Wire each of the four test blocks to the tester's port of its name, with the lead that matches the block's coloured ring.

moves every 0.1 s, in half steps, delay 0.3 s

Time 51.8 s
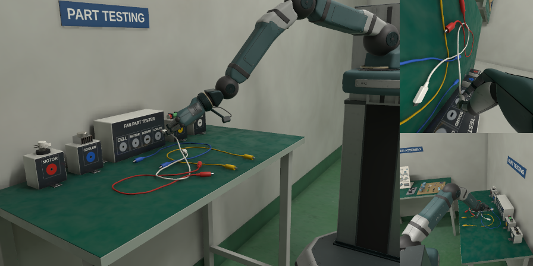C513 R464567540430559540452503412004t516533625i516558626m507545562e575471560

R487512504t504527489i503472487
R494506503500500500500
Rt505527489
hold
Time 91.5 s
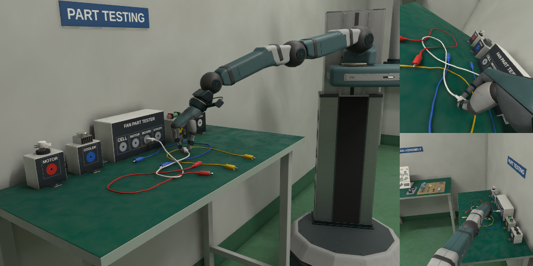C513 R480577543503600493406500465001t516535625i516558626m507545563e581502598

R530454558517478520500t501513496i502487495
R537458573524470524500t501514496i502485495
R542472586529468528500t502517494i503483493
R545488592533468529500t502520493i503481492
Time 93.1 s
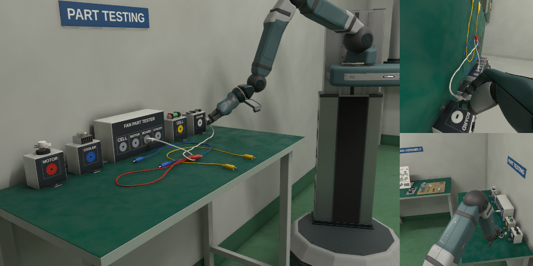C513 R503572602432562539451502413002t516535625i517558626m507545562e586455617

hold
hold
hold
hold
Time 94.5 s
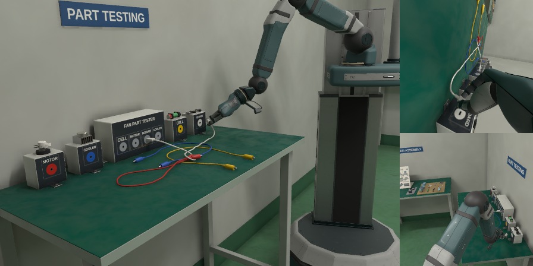C513 R506572602432562539452502412002t516534625i517558626m507545562e587454616

R515502487462532471500t501517494i502483493
R511502491462536471500t501515495i502485494
R508502494462538471500t501513496i502487495
R508504494464538471500
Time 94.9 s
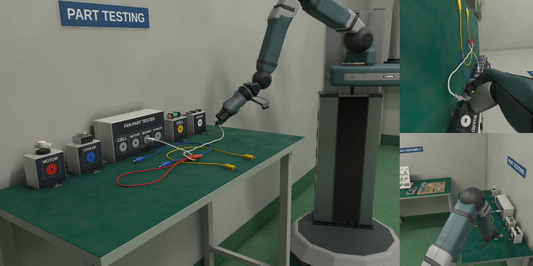C513 R512572597450581531438492422002t516534625i517558626m507545562e590449615

R508504494466540472500
R507504496467542473500
R507508496470542473500
R507512496473540476500
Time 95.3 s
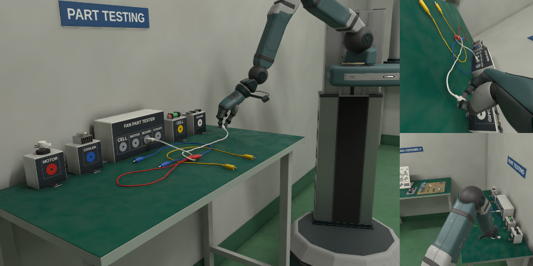C513 R516574595480597515414490450002t516534625i516558625m507545562e591448616

R506516497476536479500
R504526499484524487500
R503532500494510494500
R501526501
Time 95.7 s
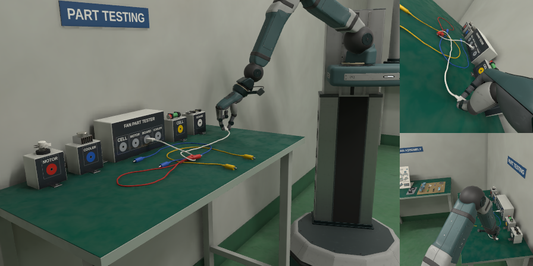C513 R518576593498600498403498475002t516534625i516558625m507545562e590449617

R500516500
R500506500
Rt501515495i502486495
R500504500500500500500t502518494i503484494
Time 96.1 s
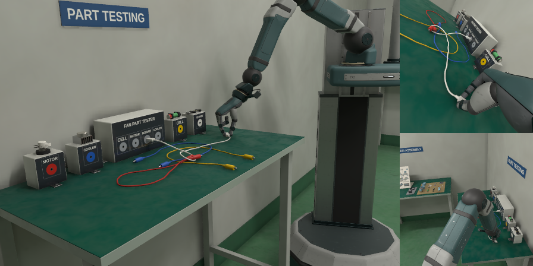C513 R519582593503600494401502483002t516534625i516557625m507545562e587453616

Rt502520493i503481492
Rt502522492i503480491
Rt502519493i503482492
Rt502517494i503484494
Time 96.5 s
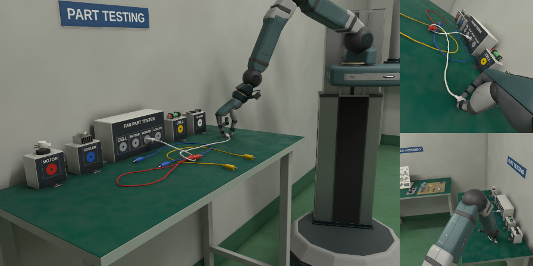C513 R518582593502600493401501483002t516534625i517557625m507545562e587453616

Rt501515495i502487495
Rt501513496i500488496
Rt501512497i500490497
Rt502511497
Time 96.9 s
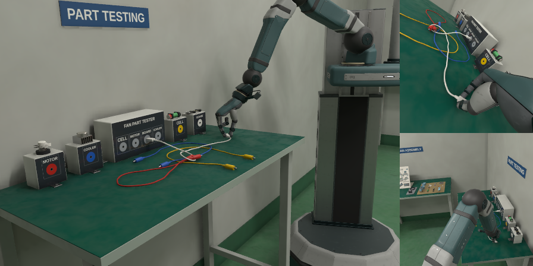C513 R518582593502600493401501483002t516534625i517557625m507545562e587453616

R501504501503498500500t502510497i502491497
R501504499516478504500i501492497
R503504494533452510500m500500501
R504506493541438515500t500509497
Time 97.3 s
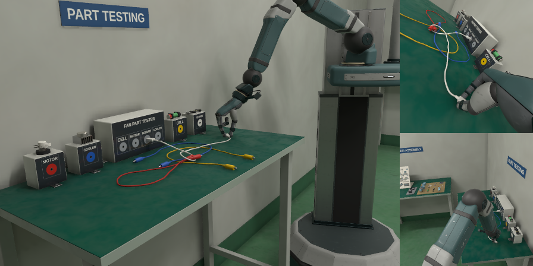C513 R518581593502600494402501483003t516533625i516557625m507545562e587453616

R507506493541436521500t498508498
R508508494540440525500t496507498
R508510497537446528500
R508512500533452532500
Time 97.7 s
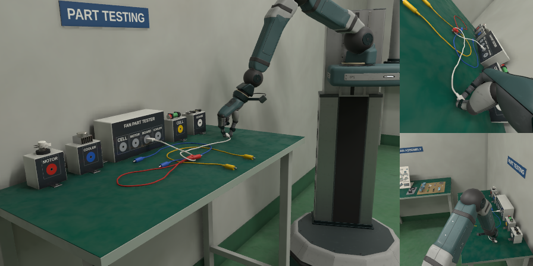C513 R519581592485596521419500441002t519535624i516559626m507545563e588452614

R508512500530456535500
R508512500529462537500
R508512500526468539500
R508512500523472539500
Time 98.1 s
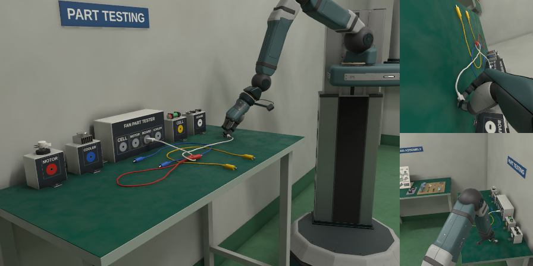C513 R519582593457584532441501419002t516535624i516559626m507545563e588454612

R510512498522476538500m500500501
R507508499516484527500t501507498
hold
hold
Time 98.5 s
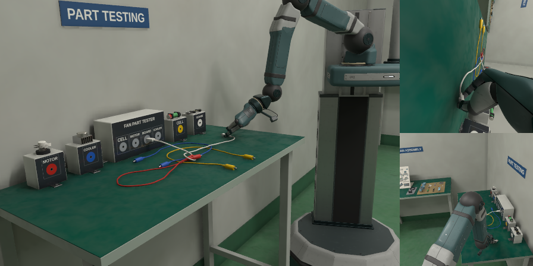C513 R520582593428562533459501409003t515534625i516559626m507545563e585460609

hold
Rt501513496i503484494m500499501
Rt502522492i504477490
R500502500500500500500t502526490i505473487
Ri505473487m500501499
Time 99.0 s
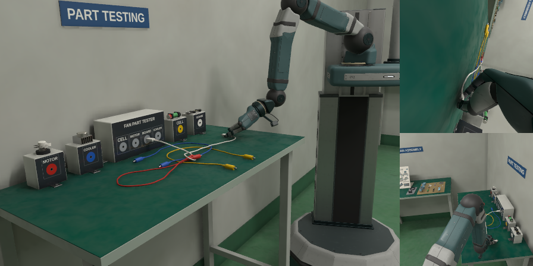C513 R520582593425557532461501408003t515534625i516559626m507545564e584462609

R503506500t503525490
Rm500501498
R501500499
R501486499
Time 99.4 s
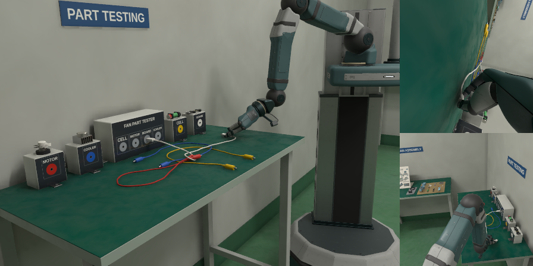C513 R520582593425557532461501408001t514535624i516558625m507545564e584462609

R499466501
R487444507501502499500t504519493i504480491
R475434517500504497500t503512496i502486495
R461438526500508497500
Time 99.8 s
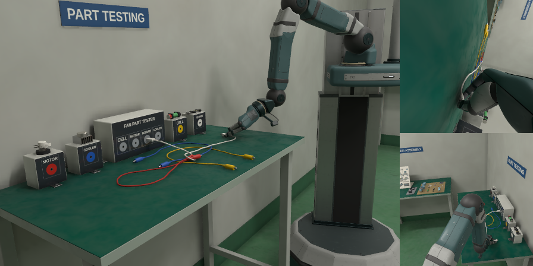C513 R520580592425557532461501408002t514535624i516557625m507545563e586459609

R451452530500510497500
R449486532499510496500i502487495
R454516530499510496500
R465528522
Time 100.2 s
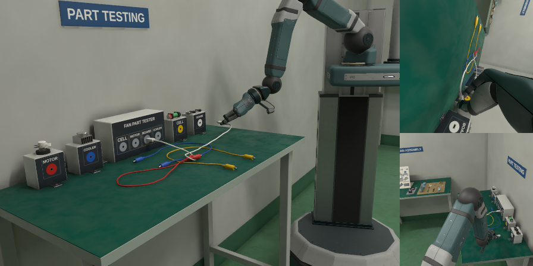C513 R513567597427559536457502410003t516534625i516558625m507545563e590449615

R476524516500504500500
R487514510
R493508504
R496504501500500500500
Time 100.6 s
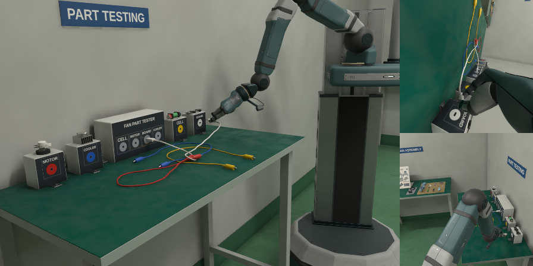C513 R504570602431561539452503412003t516534625i516558625m507545563e586454617

hold
hold
hold
hold
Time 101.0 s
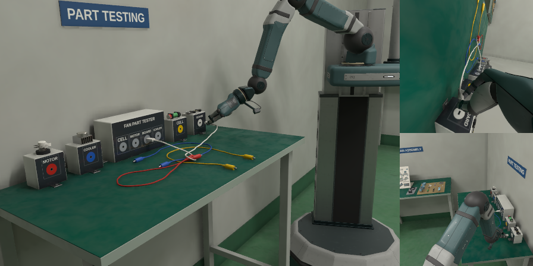C513 R503572603431561540451502413003t516534625i516558625m507545563e585455617

hold
hold
R489504509500502503500
R479508516499504507500
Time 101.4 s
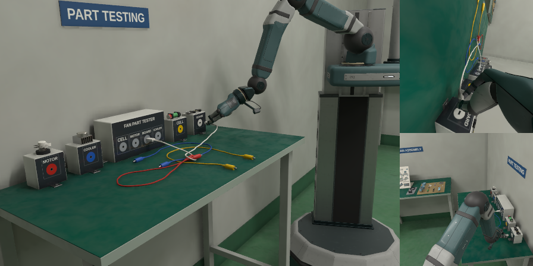C513 R503572603431561540451502413003t516534625i516558625m507545563e585455617

R480506514
R486500509500502503500
R494502506
R497506503
